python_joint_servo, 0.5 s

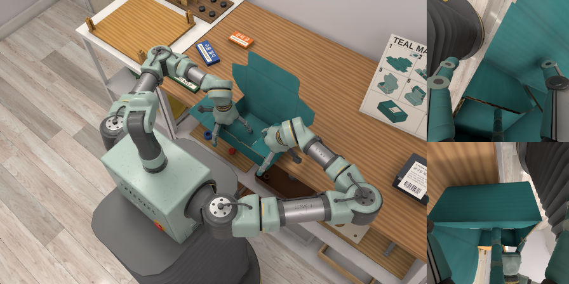R joints 88 49 -88 130 -111 70 98, 402 -85 74, 10 51 -85, -81 54 23, 142, tips 0 -112 126, 97 56 127, -14 4 149. L joints 81 30 -85 124 -137 116 113, 394 96 12, 5 0 -100, 51 86 2, 142, tips 0 83 146, 70 -41 147, -71 -41 147. Torso joints 313. Base. Camera -248 -616 1346, 35 45 -83, 67 -74 -12
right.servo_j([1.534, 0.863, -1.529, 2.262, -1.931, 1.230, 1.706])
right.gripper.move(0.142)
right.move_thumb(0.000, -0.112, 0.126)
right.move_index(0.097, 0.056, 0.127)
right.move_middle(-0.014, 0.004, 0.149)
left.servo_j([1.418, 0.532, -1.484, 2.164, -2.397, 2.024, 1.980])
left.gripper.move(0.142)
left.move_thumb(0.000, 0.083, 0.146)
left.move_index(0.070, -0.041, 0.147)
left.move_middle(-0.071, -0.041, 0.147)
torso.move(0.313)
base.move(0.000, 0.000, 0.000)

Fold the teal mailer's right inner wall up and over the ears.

right.servo_j([1.699, 0.633, -1.672, 2.159, -1.985, 1.524, 1.833])
right.gripper.move(0.141)
right.move_middle(-0.012, 0.003, 0.149)
left.servo_j([1.396, 0.531, -1.490, 2.129, -2.381, 2.016, 1.967])
left.gripper.move(0.135)
left.move_thumb(0.000, 0.074, 0.149)
left.move_index(0.071, -0.042, 0.147)
left.move_middle(-0.071, -0.035, 0.147)
